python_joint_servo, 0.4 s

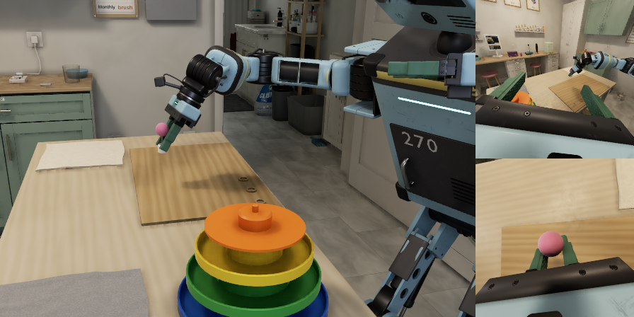R joints 112 76 -79 105 -112 72 45, 567 -476 120, 52 -13 -84, -24 -97 0, 25. L joints 84 36 -20 143 -114 65 18, 413 74 369, 53 -85 -7, -84 -51 -19, 110. Torso joints 382. Base. Camera 1109 558 493, -57 -75 -33, -80 60 2
right.servo_j([1.963, 1.334, -1.372, 1.831, -1.960, 1.249, 0.778])
right.gripper.move(0.025)
left.servo_j([1.473, 0.635, -0.341, 2.501, -1.987, 1.132, 0.313])
left.gripper.move(0.110)
torso.move(0.382)
base.move(0.000, 0.000, 0.000)

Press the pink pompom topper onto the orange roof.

right.servo_j([1.982, 1.153, -1.321, 1.866, -1.944, 1.329, 0.775])
right.gripper.move(0.012)
left.servo_j([1.472, 0.636, -0.340, 2.501, -1.986, 1.131, 0.312])
